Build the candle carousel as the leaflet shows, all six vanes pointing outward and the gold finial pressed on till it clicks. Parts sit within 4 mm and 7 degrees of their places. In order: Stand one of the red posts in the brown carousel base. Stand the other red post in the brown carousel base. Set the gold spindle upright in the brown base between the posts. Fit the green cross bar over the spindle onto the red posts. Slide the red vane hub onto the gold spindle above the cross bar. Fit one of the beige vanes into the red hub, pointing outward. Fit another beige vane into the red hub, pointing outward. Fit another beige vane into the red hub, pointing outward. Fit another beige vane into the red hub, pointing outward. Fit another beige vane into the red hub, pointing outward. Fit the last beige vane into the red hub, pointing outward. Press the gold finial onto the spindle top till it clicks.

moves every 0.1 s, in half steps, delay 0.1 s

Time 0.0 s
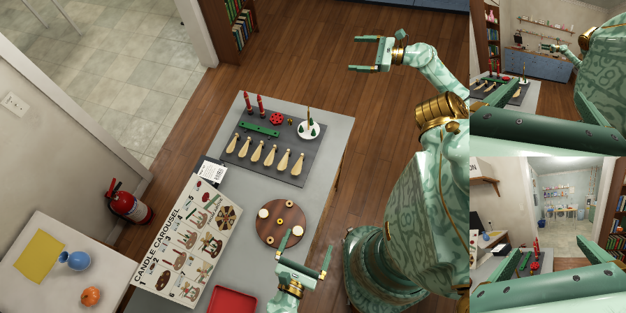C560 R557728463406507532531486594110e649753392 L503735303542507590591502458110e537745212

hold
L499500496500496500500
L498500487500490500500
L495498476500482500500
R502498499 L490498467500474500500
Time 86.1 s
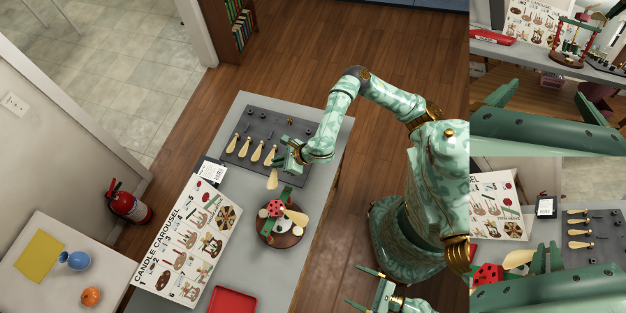C560 R478755375428567518521496598010e555721429 L536812281413516547547497588110e645785220

R480456404498486502500
R487468397498486500500
R497484393496486501500
R503500396496486503500
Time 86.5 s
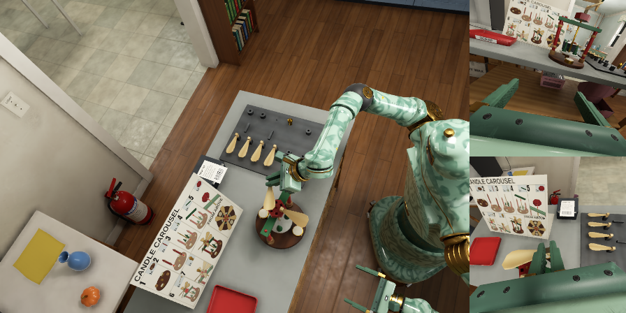C560 R474746353426567509511498599010e553721410 L536812281413516547547497588110e645785220

R507512408498488502500
R511518426498490502500
R511520448
R508516471498496500500
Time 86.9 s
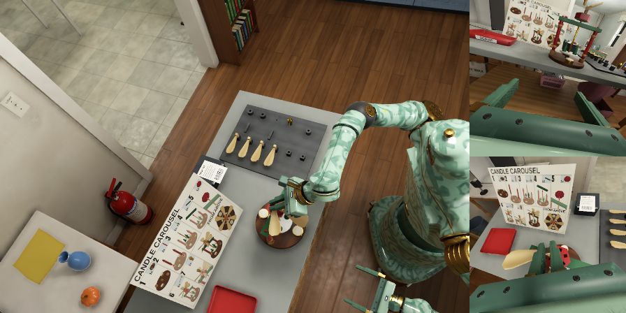C560 R476749334425566502502499600010e553725395 L536812281413516547547497588110e645785220

R504510487
R503504495
hold
hold
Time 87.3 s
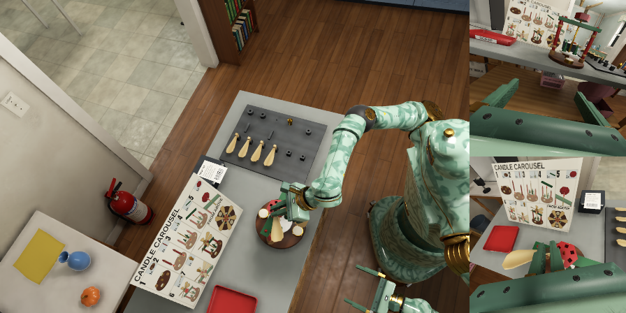C560 R476751331425566501501500600010e552726393 L536812281413516547547497588110e645785220

hold
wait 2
R501502506501502504500
R503504510503504508500
R504504512505504507500
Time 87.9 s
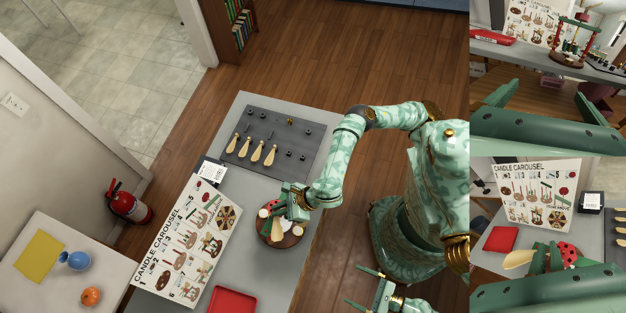C560 R476752332424565502502499600010e552726393 L536812281413516547547497588110e645785220

R502506512503504506500
R501506508
R500508502
R502510500502500500500
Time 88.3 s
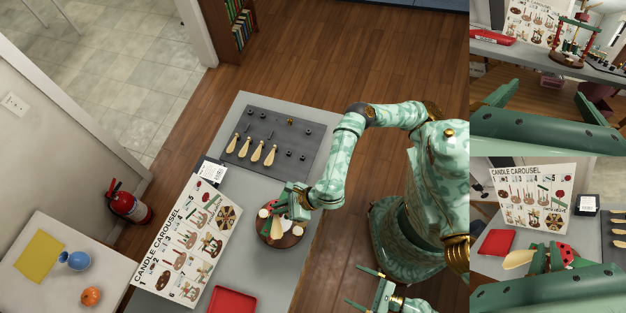C560 R477753333422562505504498600010e552725395 L536812281413516547547497588110e645785220

R502512500
R500512502
R500514502
R500516500
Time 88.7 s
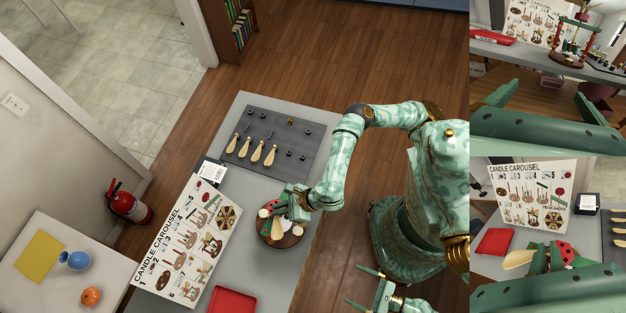C560 R477756333422562505504497600010e552726395 L536812281413516547547497588110e645785220

R500516500
hold
R500502502
hold
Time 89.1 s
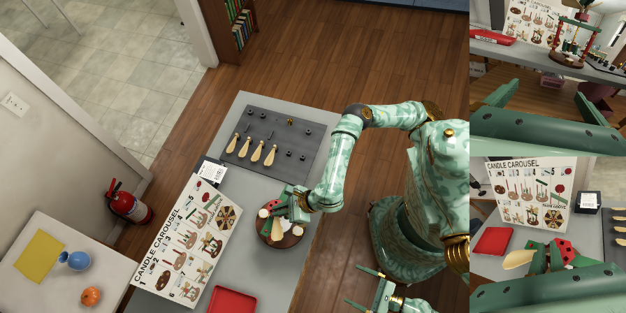C560 R476759333422562505504497600010e551727395 L536812281413516547547497588110e645785220

hold
R502500500500494500500
R504498499498486500500
R504498501498476500500
R506496499500470500500
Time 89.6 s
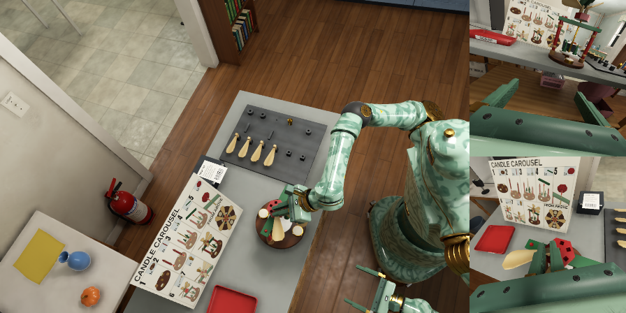C560 R477759333422562501499497600010e550727398 L536812281413516547547497588110e645785220

R506496499500468500500
R506496499498466502500
R506498501498466502500
R507498503500466500500
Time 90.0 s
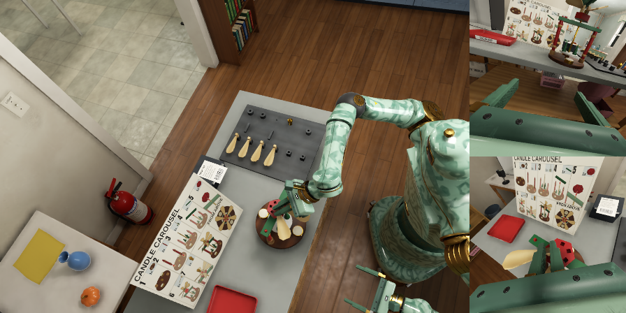C560 R478759333423562482475497597010e548729409 L536812281413516547547497588110e645785220

R506498501500464500500
R506498501500464500500
R507498503500466500500
R507498503500466500500
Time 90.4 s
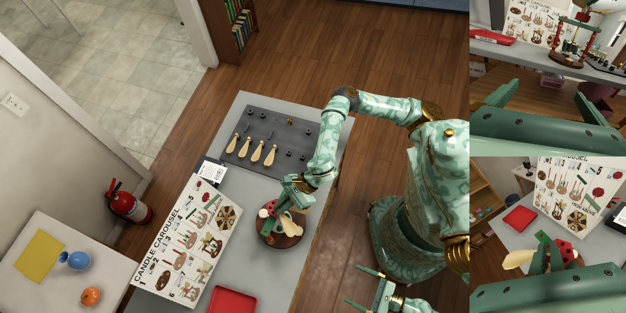C560 R479759333431562463450497587010e546734420 L536812281413516547547497588110e645785220

R507500503500466500500
R507498503498466500500
R507500503498466498500
R505500505500466500500
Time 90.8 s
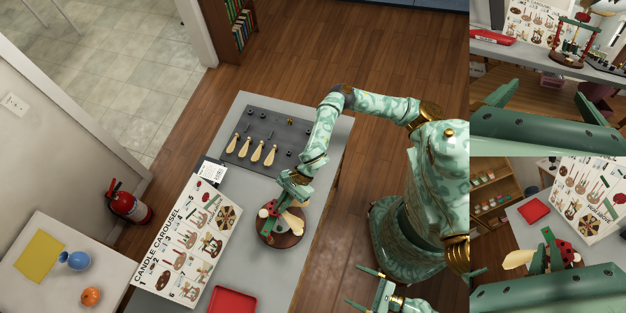C560 R481759334443562446430497571010e544739426 L536812281413516547547497588110e645785220

R505498503500468502500
R505498503500472500500
R505500503500480500500
R504500501498486500510
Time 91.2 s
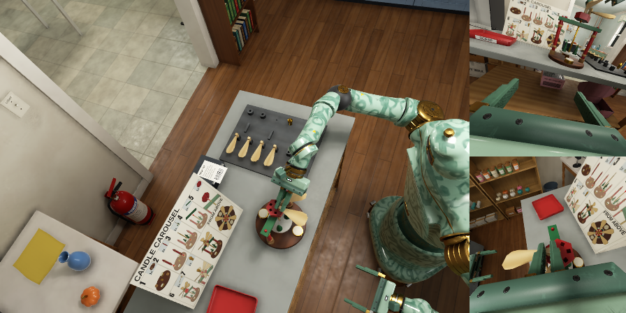C560 R481759334458562434415497552010e543744429 L536812281413516547547497588110e645785220

R502498502498492500507
hold
hold
hold
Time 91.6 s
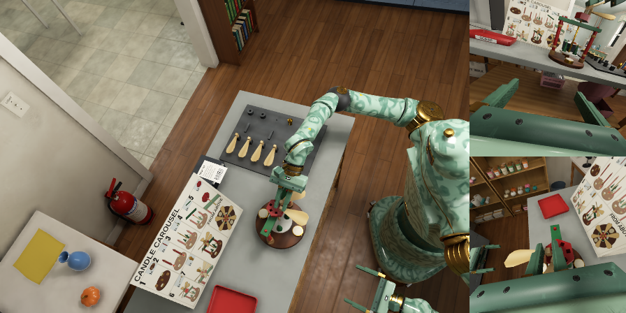C560 R482759335462561431411498546017e542746429 L536812281413516547547497588110e645785220

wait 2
R500488502502502500500
R501476506502504500500
R501472524500512500500
R498474545500522500500
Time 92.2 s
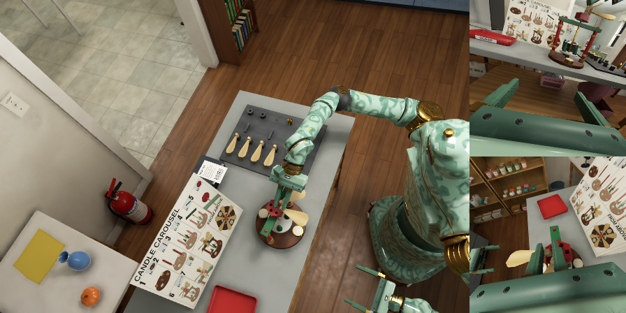C560 R482756335461562432412497548017e543744429 L536812281413516547547497588110e645785220

R499476563502530502500
R499478575504534501500
R500486583504536499500e536464551
R502494585502538500503e536472551
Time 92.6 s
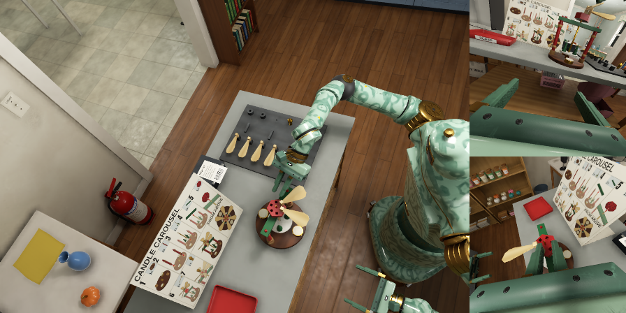C560 R481751348447562442424496565017e548739438 L536812281413516547547497588110e645785221

R504502584502538500500
R502514585504538497500
R504522582504538499500
R507530578502538500500
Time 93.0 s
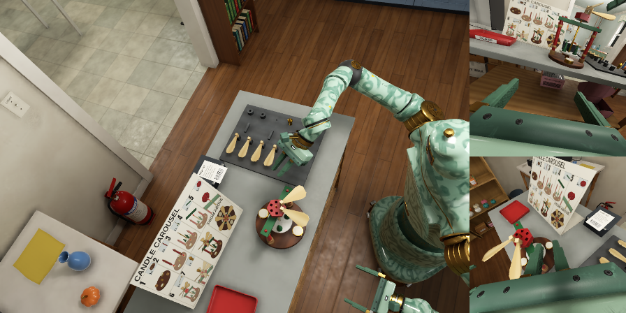C560 R481752367433563460446495584020e555734449 L536812281413516547547497588110e645785220

R509538574502538500500
R506546572504538497500
R508550568504538497500
R510554565504538497503
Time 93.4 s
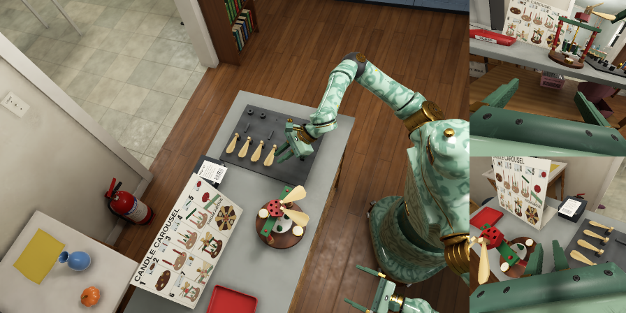C560 R483760384425564482472494596020e560735456 L536812281413516547547497588110e645785220

R507558564502538498500
R507558562502538498500
R505560560504538497500
R503558560504538497500e495502497
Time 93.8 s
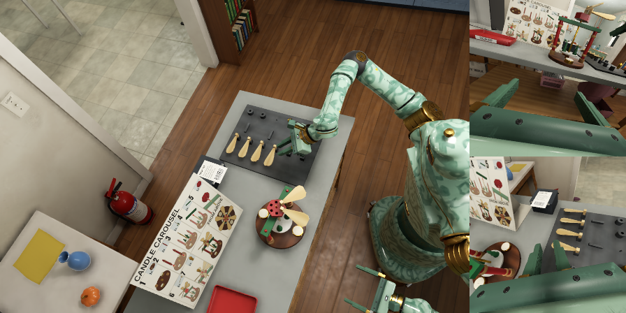C560 R485772398424565504500494600023e561737459 L536812281413516547547497588110e645785220

R501556561502538498500e493506497
R499554561502536498500e491510495
R494550553502532498500
R488542540502528498500
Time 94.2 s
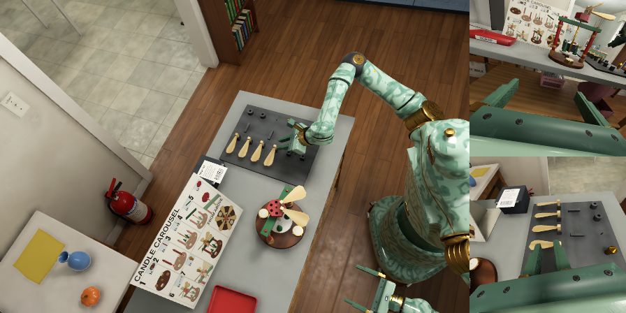C560 R485785412429565526528492596023e560738459 L536812281413516547547497588110e645785220

R490530526500522500500
R492522515500514500500
R497512507
R498504502
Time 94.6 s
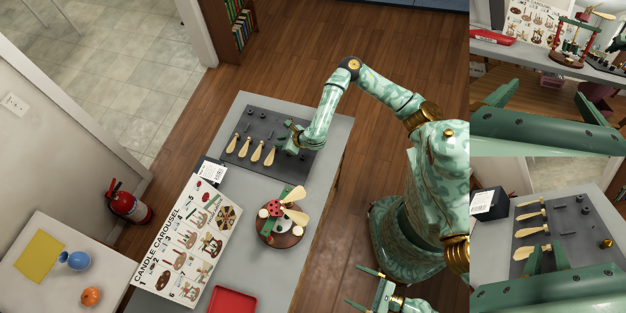C560 R482793418435566538544492590023e557741457 L536812281413516547547497588110e645785220

hold
hold
hold
R494510501
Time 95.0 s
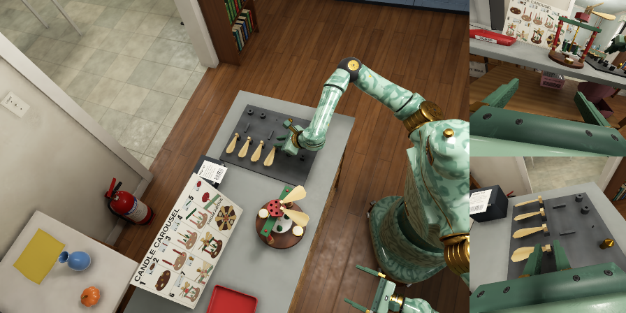C560 R482793419435566538544492589023e557741457 L536812281413516547547497588110e645785220

R488522504
R485528506
R485528506
R489526506
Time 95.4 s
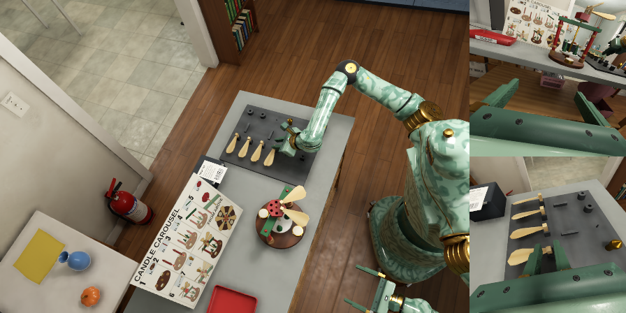C560 R479798420435566538544492589023e555744456 L536812281413516547547497588110e645785220

R493518505
R496508503
hold
hold
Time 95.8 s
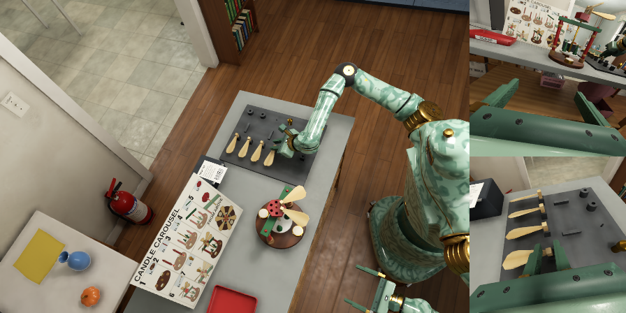C560 R478802421435566538544492590023e554747456 L536812281413516547547497588110e645785220

R502498500500500500477
hold
hold
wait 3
R500484500
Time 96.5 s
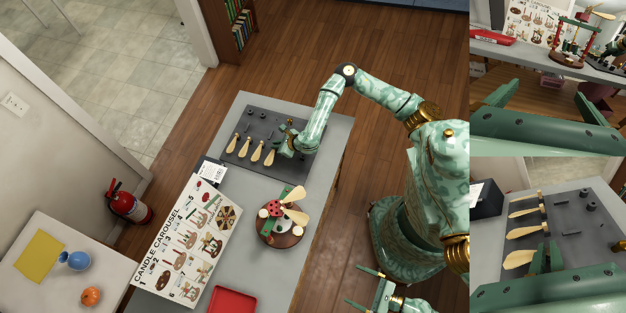C560 R478802420435566538544492590010e554747456 L536812281413516547547497588110e645785220

R500468498
R502460484500498500500
R499460468500496500500
R496450448500492500500
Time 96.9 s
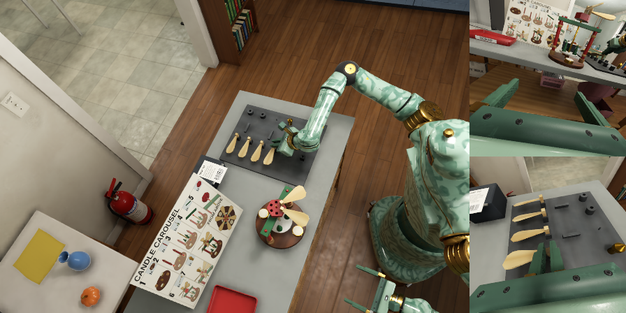C560 R478796419435566537543492590010e555744455 L536812281413516547547497588110e645785220

R496440432498490500500
R495432426498488502500
R495428424498488502500
R493426424496488501500
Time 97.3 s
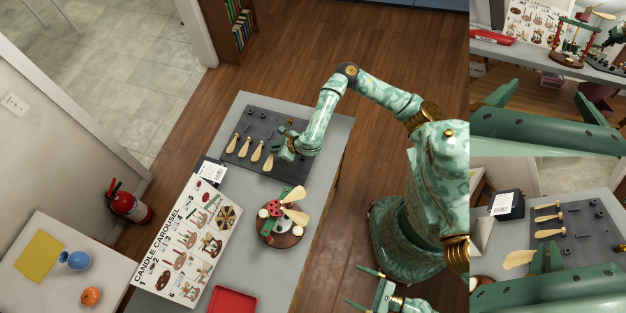C560 R476784405432566532537492593010e553738448 L536812281413516547547497588110e645785220

R493424424496486501500
R493424426498486502500
R493424426498488502500
R493426422498488500500
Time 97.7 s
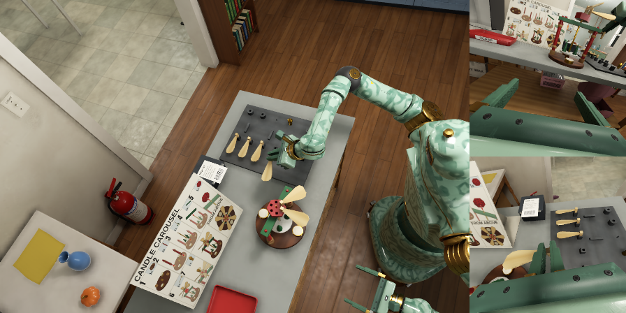C560 R475767389429566525528494596010e551731437 L536812281413516547547497588110e645785220

R494430420498486500500
R498434417496486503500
R499442411496488503500
R500458405498488500500
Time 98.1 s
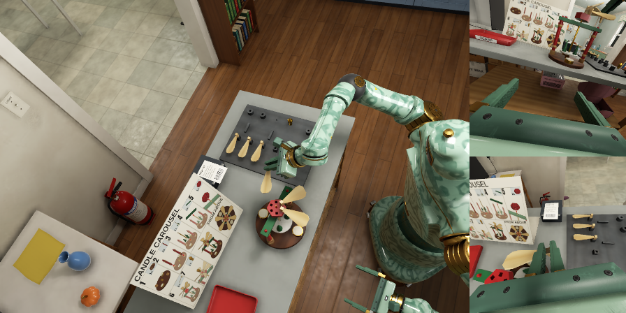C560 R473752371427566517519496598010e551725423 L536812281413516547547497588110e645785220

R503472398498486500500
R507490398496486503500
R510506400496488503500
R510518414498490502500
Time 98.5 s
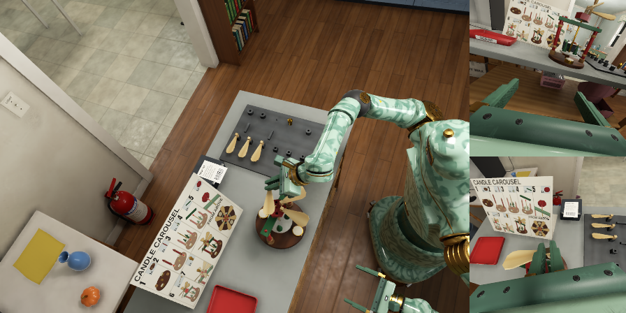C560 R474745349426566508509498600010e551724404 L536812281413516547547497588110e645785220

R510524430498490500500
R508520454
R506516473498496500500
R504510487
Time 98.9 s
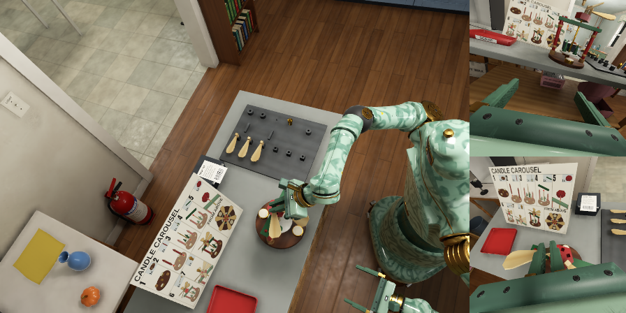C560 R475750333425566503503499600010e551728393 L536812281413516547547497588110e645785220

R501504496
hold
R502498500
hold
hold
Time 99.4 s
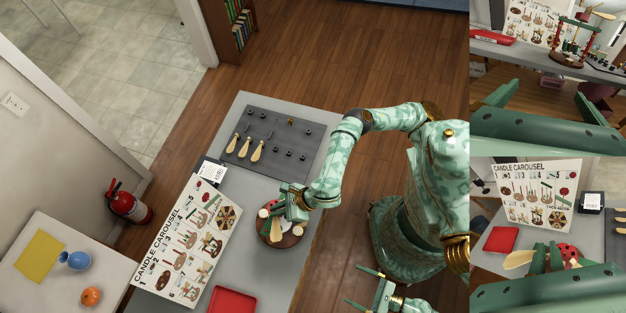C560 R476751331425566502502500600010e551729392 L536812281413516547547497588110e645785220

hold
R505502507501500506500
R508502513499500510500
R508502515499500508500
R508504513499500506500
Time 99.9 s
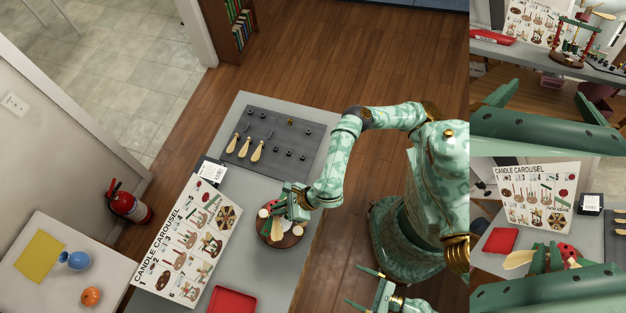C560 R476752332422563502502500600010e550728395 L536812281413516547547497588110e645785220

R505506507
R502508502
R500510500500502500500
R500512500
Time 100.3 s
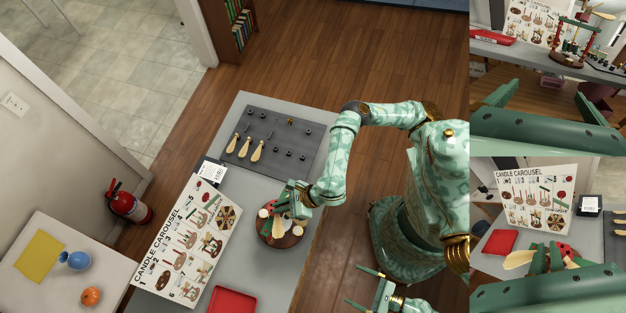C560 R477753334421561501502500600010e550728399 L536812281413516547547497588110e645785220

R500512500
R500512502
R500516502
R500516500
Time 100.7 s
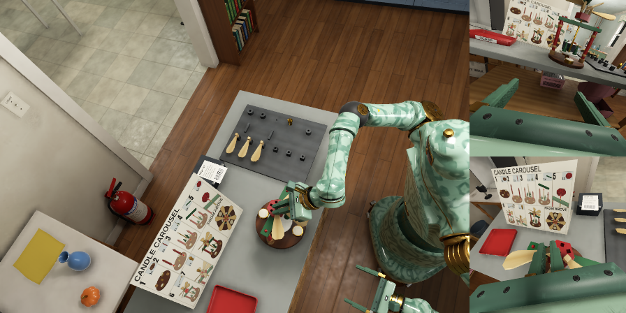C560 R477756334420561502502500600010e549729399 L536812281413516547547497588110e645785220

R500510500
hold
hold
R502498500500492500500
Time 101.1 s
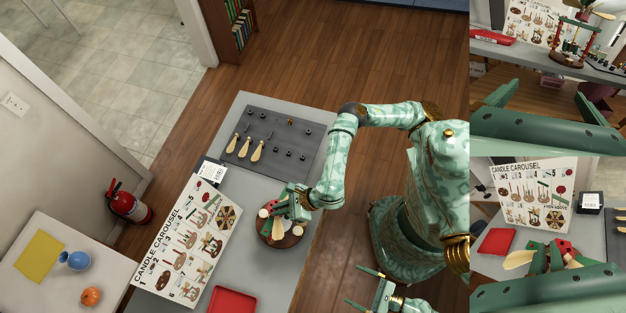C560 R477759334420561502502500600010e548730399 L536812281413516547547497588110e645785220

R504498499500482500500
R504496499500472500500
R504496501500466500500
R506498501498464502500
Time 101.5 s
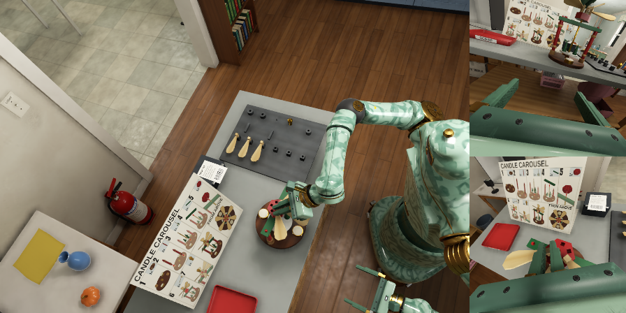C560 R477758333421561492490500599010e547731405 L536812281413516547547497588110e645785220

R506496501498462502500
R506498501500462500500
R506498501500462500500
R506498501500462500500
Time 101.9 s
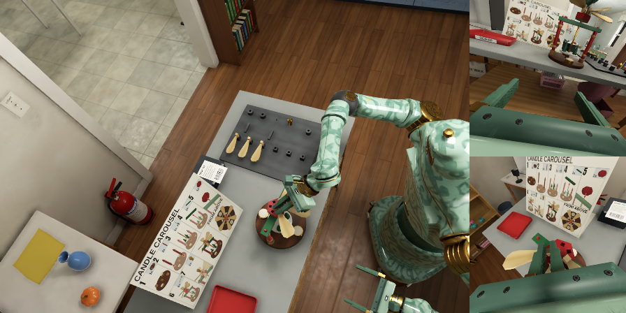C560 R479758334426560470462500593010e545735417 L536812281413516547547497588110e645785220

R507498503500462500500
R505498503500462500500
R505498503498462500500
R507498503498462500500
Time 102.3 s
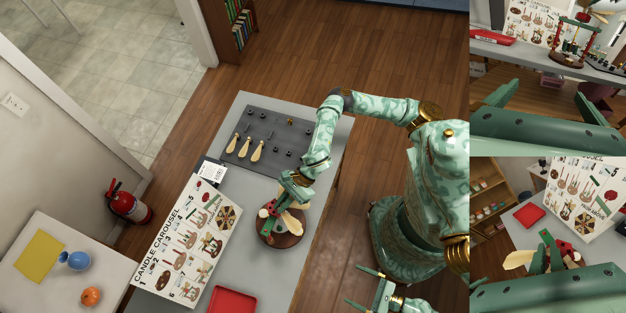C560 R480758334438561450437499578010e543741425 L536812281413516547547497588110e645785220

R507498505500464500500
R507498505500466500500
R507500503500468500500
R505500503500474500500
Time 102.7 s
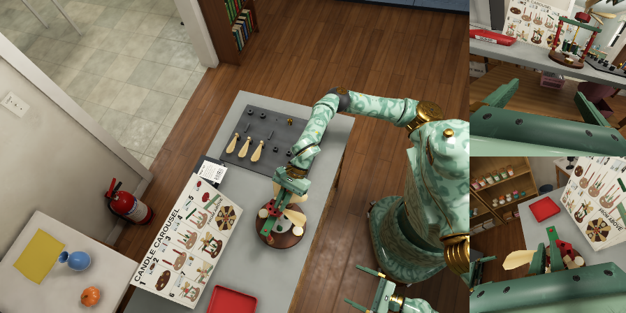C560 R481758335454561435418500558010e542747429 L536812281413516547547497588110e645785220

R502500502500482500510
R502500500500492500507
hold
hold
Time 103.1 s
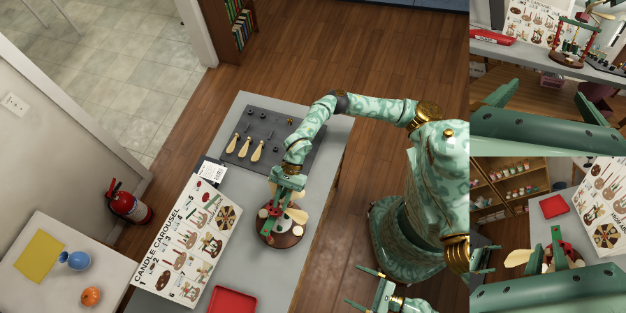C560 R482758335464561429411500546017e541750429 L536812281413516547547497588110e645785220

hold
hold
R501486504
R501472508500504500500
R498466525502514500500
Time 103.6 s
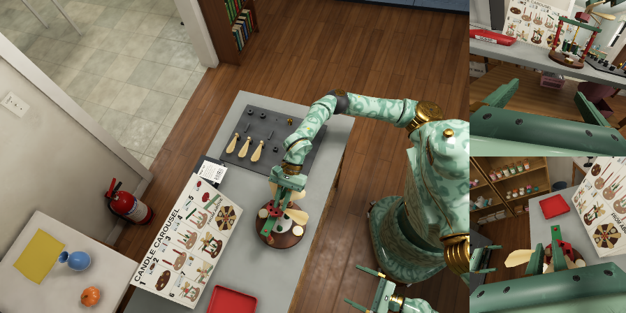C560 R482757335464561429411500546017e541749429 L536812281413516547547497588110e645785220

R494466545502524502500
R493468566502530502500
R491472580502534500500
R490484586502538500500
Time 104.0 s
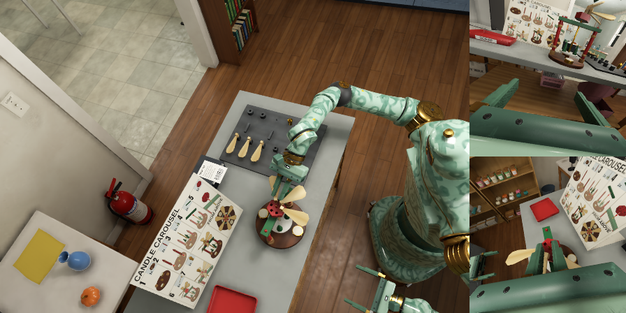C560 R480750344452561437420499560017e545743435 L536812281413516547547497588110e645785220

R490498586504538499503e529476548
R490514586504538499500
R492526586504538499500
R492538582504536499500
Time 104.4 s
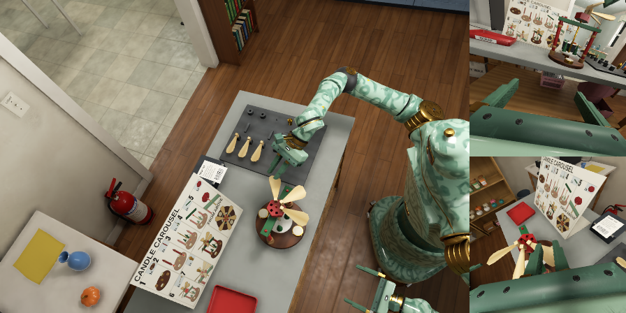C560 R478750364436562454440498580020e551739446 L536812281413516547547497588110e645785221

R491544578504536499500
R493548574504538499500
R492550572502538498500
R492552572502538498500
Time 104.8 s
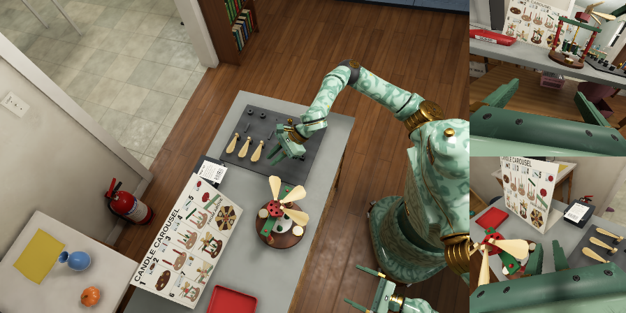C560 R476759381426563475465496594020e555741454 L536812281413516547547497588110e645785221

R492554572504538497503
R492554572504538497500
R492554572504538497500
R492552572504538497500
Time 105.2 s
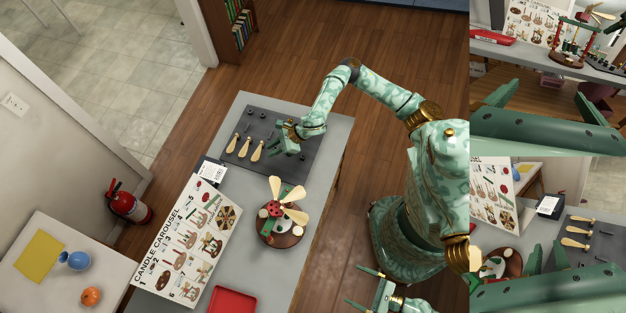C560 R474771398423564498493495600023e557743458 L536812281413516547547497588110e645785221

R491550574502538498500
R488550572502536498500e498506500
R488550570502536498500
R486544559502534500500
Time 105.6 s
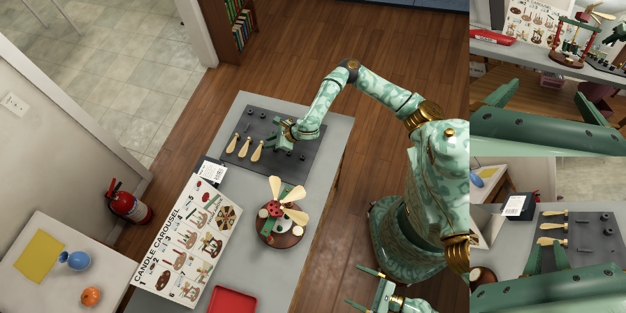C560 R472783414427565520521494598023e557746459 L536812281413516547547497588110e645785221

R487540546502528498500
R488530530502520498500
R490522516502512500500
R495512507500506500500
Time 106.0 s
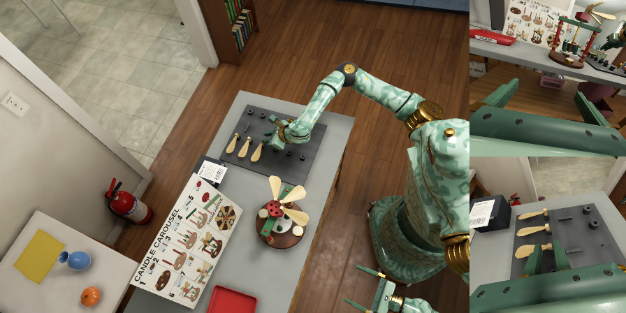C560 R469792425434566536542492590023e554749457 L536812281413516547547497588110e645785221

R498504502e499492496
Re501486496
hold
hold
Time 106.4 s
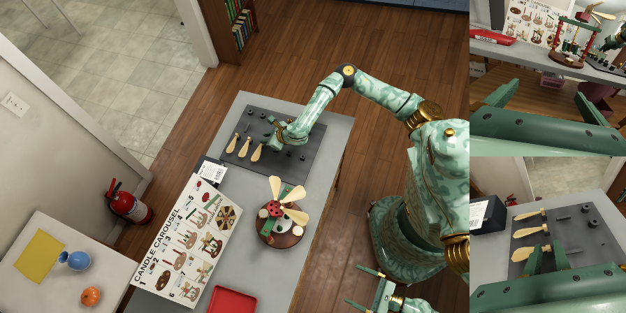C560 R468794426435566537544492590023e554748456 L536812281413516547547497588110e645785220

hold
R496510503
R490522503
R485528506
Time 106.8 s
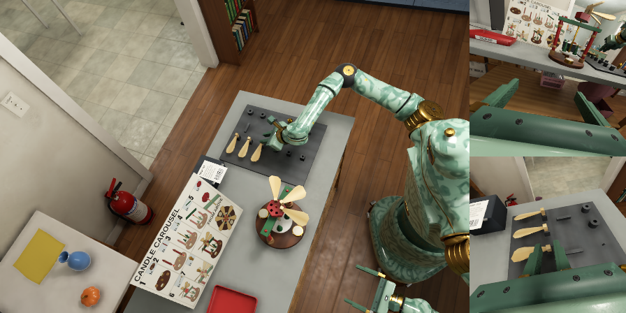C560 R468794426435566537544492590023e554748456 L536812281413516547547497588110e645785221

R485528506
R489524506
R493516505
R496508503
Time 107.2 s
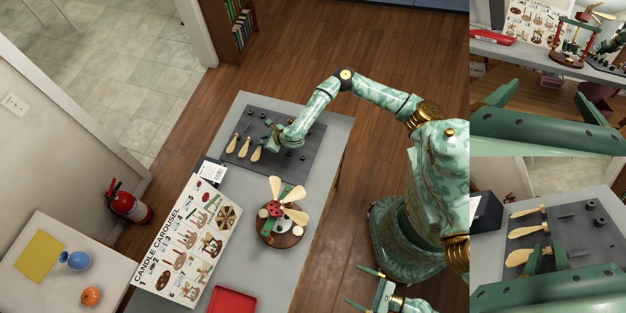C560 R464801427435566537544492590023e552752455 L536812281413516547547497588110e645785221

hold
hold
R502498500500500500477
hold
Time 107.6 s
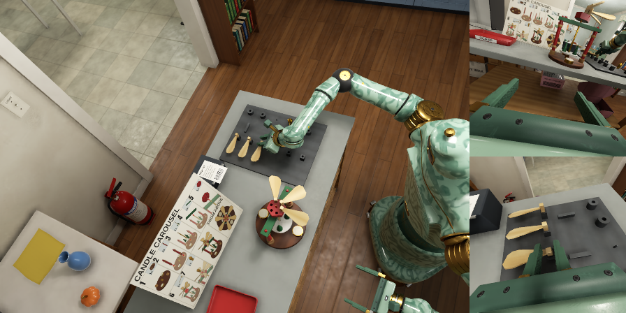C560 R464802427435566537544492590023e552753455 L536812281413516547547497588110e645785221

hold
hold
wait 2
R500480500
R502460498
